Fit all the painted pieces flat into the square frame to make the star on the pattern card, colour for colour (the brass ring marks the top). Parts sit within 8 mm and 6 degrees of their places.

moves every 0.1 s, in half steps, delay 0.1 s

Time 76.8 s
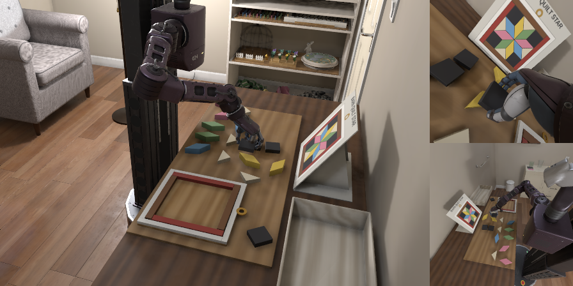C533 R535685529494600501597506475052t514507604i520572605m505572605r492535551l482534546e453618511

R434500404
R434498404499502502500
R434498404499502502500
R434500404499502502500
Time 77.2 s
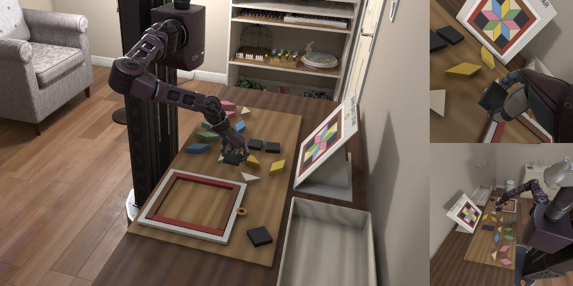C533 R522686509493600502596507474052t514507604i520572605m505572605r492535551l482534546e439615514

R434504404499502502500
R434508404498502504500
R442516414
R455526434
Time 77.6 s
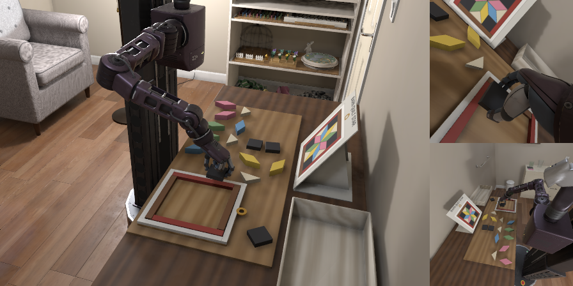C533 R508687489492600502596508473052t514507604i520572605m505572605r492535551l482534546e433615516

R470530455499500502500
R484528477
R494518493t499505500
R498508499500502500500
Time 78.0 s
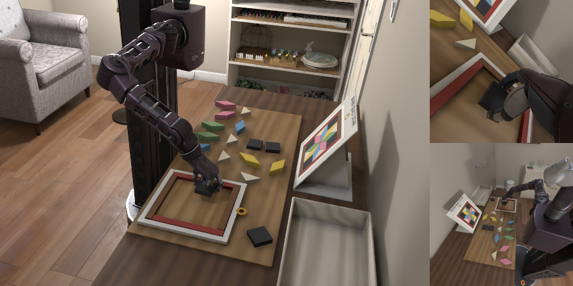C533 R503693480491600502596509473052t514507604i520572605m505572605r492535551l482534546e435616515

hold
R501498503500500500500
hold
hold
hold
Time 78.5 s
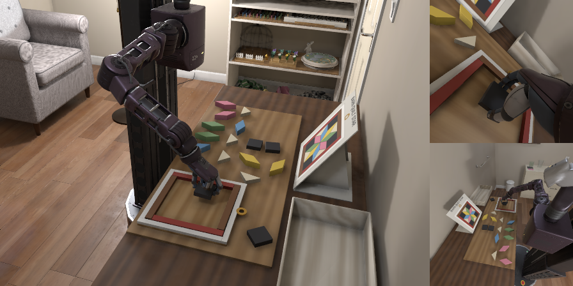C533 R503693480491600502596509472052t513507604i520572605m505572605r492535551l482534546e435616515

hold
R503498503
R505498504
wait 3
B496501500
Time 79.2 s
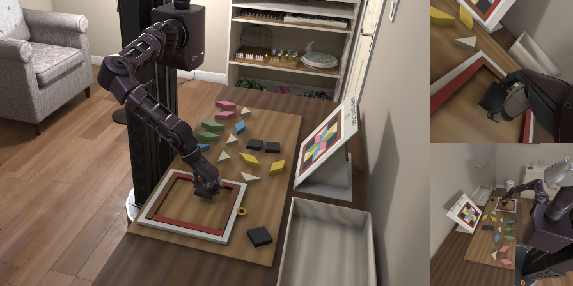C533 R503693480491600502596509472052t513507604i520572605m505572605r492535551l482534546e435616515

B484504500
Rt501505500 B468508500
B457512500
B454513500
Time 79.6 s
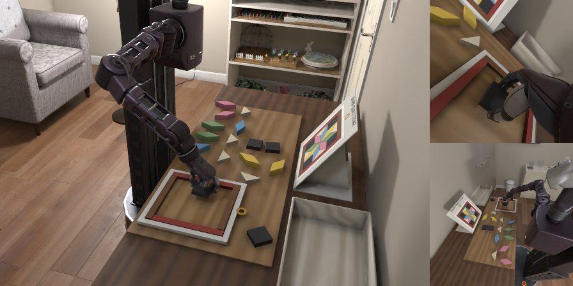C533 R497694486491600503596510472052t513507604i520572605m505572605r492535551l482534546e426616523

B460511500
B474507500
B490502500
hold
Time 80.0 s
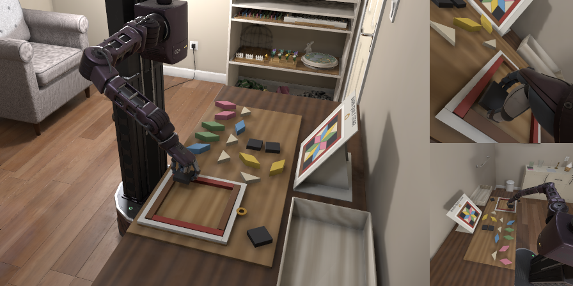C533 R484692497492600502596508472052t513507604i520572605m505572605r492535551l482534546e417616531

hold
hold
hold
hold
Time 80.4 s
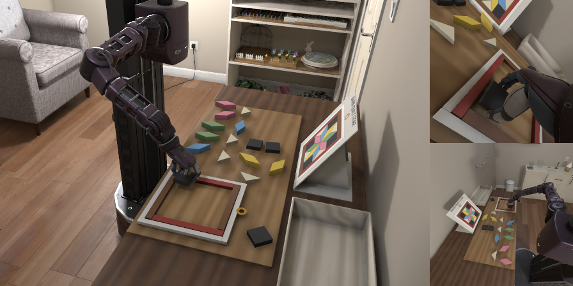C533 R485693496491600502596509472052t513507604i520572605m505572605r492535551l482534546e417616531

hold
R499508502
R498516504499498502500
R498524504
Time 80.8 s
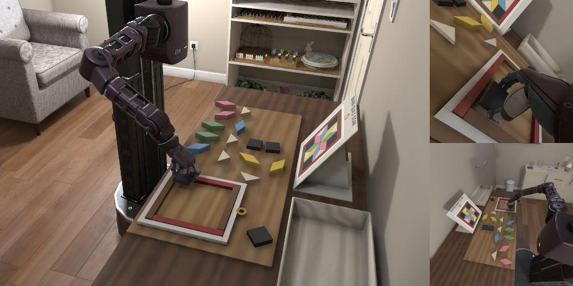C533 R485694496491600502596509472052t513507604i520572605m505572605r492535551l482534546e417616531

R499526502
R499522502
R499514502
R501508503
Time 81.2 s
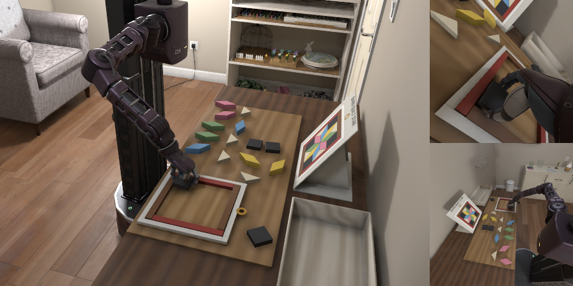C533 R485699496490600502596510473052t513507604i520572605m505572605r492535551l482534546e419617530

R502506505
R501504507
R498502510
R499500508
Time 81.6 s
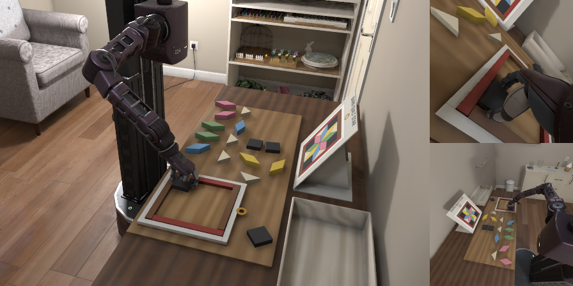C533 R485700497490600502596510473052t513507604i520572605m505572605r492535551l482534546e419617530

R499500506t500504500m500498499
R502500505t500501500i500499500m500499500
Rt500499500i500501500m500501500
Rt500497500i500504500m500503500
